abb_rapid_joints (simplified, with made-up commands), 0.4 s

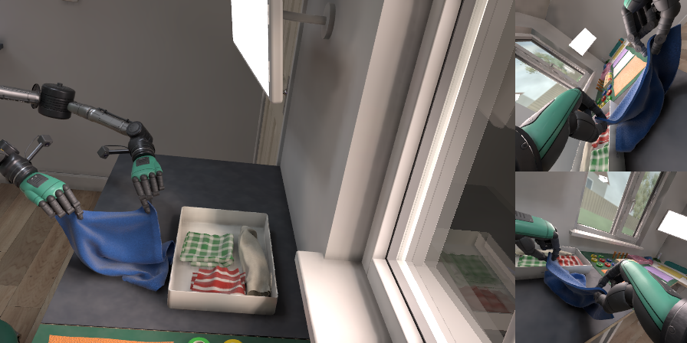R joints 121 20 -120 128 41 -108 157, 489 -67 136, 56 -1 -83, 63 -64 44, 0, tips 15 40 123, 19 55 124, 7 45 63, -10 43 56, -22 42 51. L joints 84 34 -75 74 126 -41 -75, 646 4 132, 32 -42 -85, -5 89 -46, 0, tips 12 -39 123, 17 -53 124, 7 -45 63, -10 -43 56, -22 -42 51. Torso joints 185. Base. Camera 797 -1096 808, 9 89 -44, 99 -4 13
T_ROB_R: MoveAbsJ [120.7,19.8,-120.2,127.7,41.5,-107.5,156.5], v10, fine, tool0;
T_ROB_R: g_MoveTo 0.0;
T_ROB_R: Set_thumb [15.2,39.6,122.9];
T_ROB_R: Set_index [18.8,55.3,123.8];
T_ROB_R: Set_middle [6.7,44.7,62.8];
T_ROB_R: Set_ring [-10.3,43.2,55.9];
T_ROB_R: Set_little [-22.1,41.8,50.9];
T_ROB_L: MoveAbsJ [84.2,34.0,-75.2,73.9,126.1,-40.8,-75.2], v10, fine, tool0;
T_ROB_L: g_MoveTo 0.0;
T_ROB_L: Set_thumb [12.4,-38.9,123.0];
T_ROB_L: Set_index [16.6,-52.6,124.4];
T_ROB_L: Set_middle [6.6,-45.2,63.2];
T_ROB_L: Set_ring [-9.7,-43.1,55.8];
T_ROB_L: Set_little [-21.9,-42.1,50.6];
Set_torso [184.8];
Set_base [0.0,0.0,0.0];

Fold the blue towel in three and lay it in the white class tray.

T_ROB_R: MoveAbsJ [127.6,28.2,-117.7,132.2,42.8,-100.8,149.1], v150, fine, tool0;
T_ROB_R: g_MoveTo 0.2;
T_ROB_R: Set_thumb [17.2,58.2,115.0];
T_ROB_R: Set_index [19.6,39.6,117.0];
T_ROB_R: Set_middle [6.7,44.4,62.9];
T_ROB_R: Set_ring [-10.4,43.5,55.8];
T_ROB_R: Set_little [-21.7,41.8,50.8];
T_ROB_L: MoveAbsJ [94.1,35.2,-81.1,76.2,121.8,-40.5,-54.6], v150, fine, tool0;
T_ROB_L: Set_thumb [17.9,-58.9,115.0];
T_ROB_L: Set_index [20.5,-34.0,115.5];
T_ROB_L: Set_middle [6.5,-45.2,63.1];
T_ROB_L: Set_ring [-9.8,-43.3,55.6];
T_ROB_L: Set_little [-21.2,-41.3,51.2];
Set_torso [186.4];
